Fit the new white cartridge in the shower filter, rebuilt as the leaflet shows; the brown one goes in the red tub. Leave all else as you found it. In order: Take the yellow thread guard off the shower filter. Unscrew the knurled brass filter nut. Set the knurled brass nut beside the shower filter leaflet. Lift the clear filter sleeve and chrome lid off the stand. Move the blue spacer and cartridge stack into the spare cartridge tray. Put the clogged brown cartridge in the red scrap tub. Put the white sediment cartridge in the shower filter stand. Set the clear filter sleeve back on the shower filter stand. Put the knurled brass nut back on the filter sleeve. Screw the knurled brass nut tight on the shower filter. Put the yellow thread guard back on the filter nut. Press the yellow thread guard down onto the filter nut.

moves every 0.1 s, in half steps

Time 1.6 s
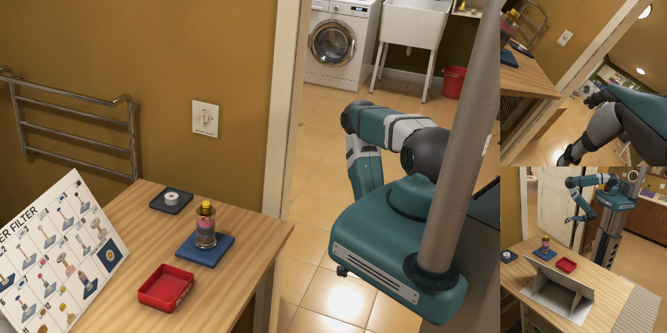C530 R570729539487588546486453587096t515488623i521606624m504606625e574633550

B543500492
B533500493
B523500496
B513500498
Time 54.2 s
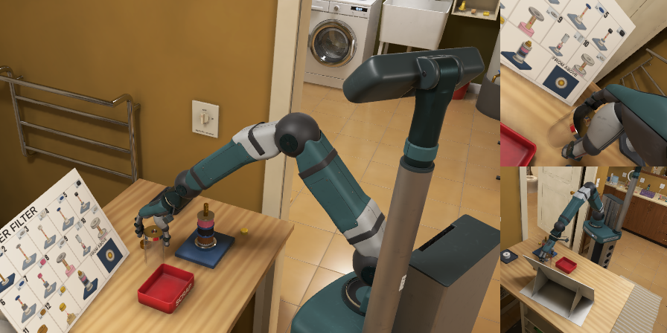C530 R440731547500600500411500546078t515500625i521593626m504591625e529624506

Rt500498500m500504500
R500488500
R500466500
R507440503499502502500
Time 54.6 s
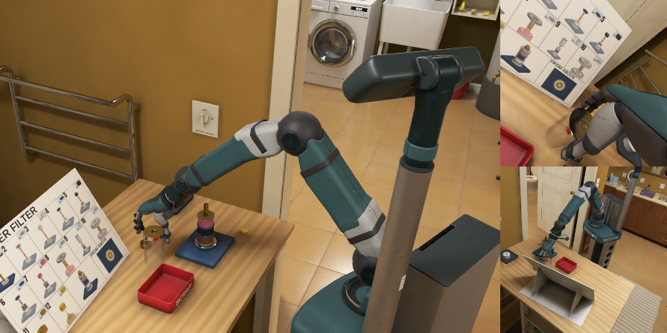C530 R440726547500600500411500546079t515500625i521594626m504593625e531623505

R522420511497508503500
R539426520493518506500
R558452527491526507500
R570476535490532509500
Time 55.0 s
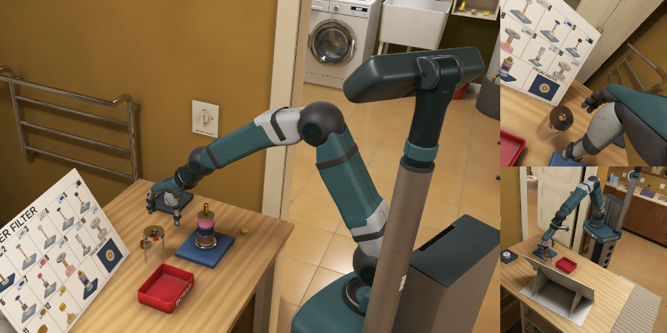C530 R450713552495600495419499558079t515500625i521594626m504593625e541616503

R572488535489532511500
R572494535489532511500
R574500536489534511500
R573506538489534511500
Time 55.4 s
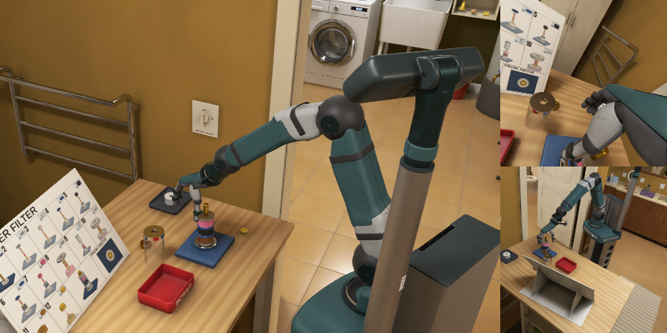C530 R464713558484598490436498577079t515500625i521594626m504593625e550611501

R571510537489532511500
R572520535490532509500
R573534533491532512500
R566552533493530512500
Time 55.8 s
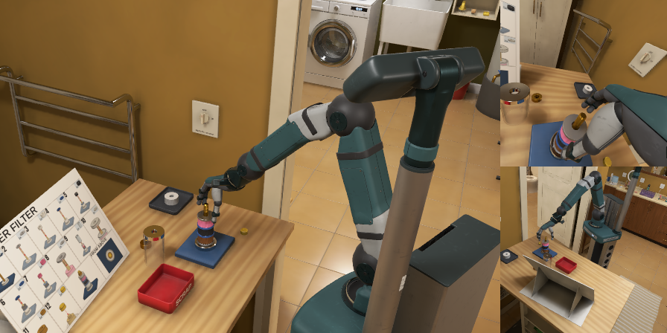C530 R479718565473596488456499590079t515500625i521594626m504593625e556609502

R555574529494526509500
R539580520496518505500
R522568511497510503500
R511544504
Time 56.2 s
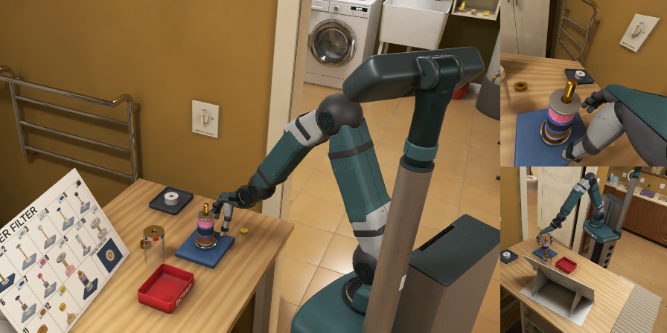C530 R485733568468594488467501594079t515500625i521594626m504593625e552613510

hold
R503504503
hold
hold
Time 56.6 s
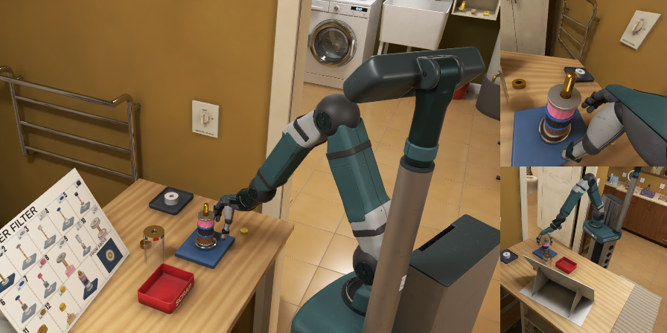C530 R486734568468594489467500595079t515500625i521594626m504593625e550614511

R489500496500496500500t500504500i500492500m500495500
R476502490500494500500
R468506487500494500500t500504500i500497500m500495500
R467506485500492500500t500504500i500498500m500496500
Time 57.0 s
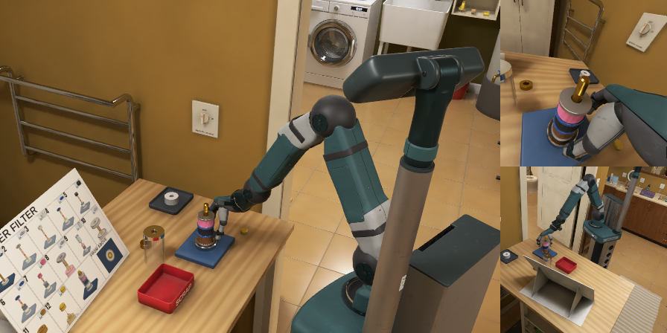C530 R481735567469594487464500593070t515504625i521588626m504588625e548615511

R469504486500492500500t500504500
R473502487t500504500
R483502493t500504500m500498500
R494502498500498500500t500502500m500499500
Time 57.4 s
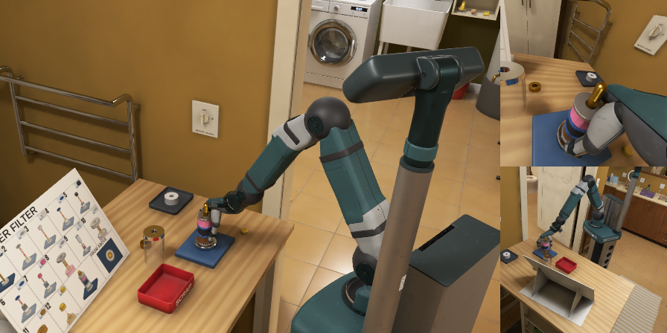C530 R476735565469594486461500592064t515507625i521586626m504586625e546616511

Rt500505500i500498500m500497500
Rt500499500i500499500m500501500
Rt500505500i500497500m500494500
Rt500511500i500490500m500488500
R500498500t500511500
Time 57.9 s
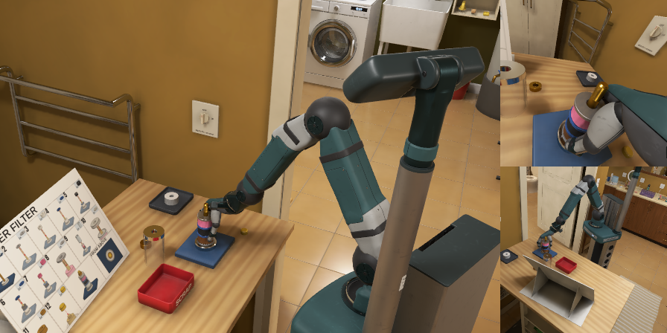C530 R476736565469594486460500592053t515513625i521582626m504580626e546616511

Rt500509500i500489500m500495500
Rt500497500i500497500
Rt501505499i500495499m500497499
Rt501512498i499492498m500495498
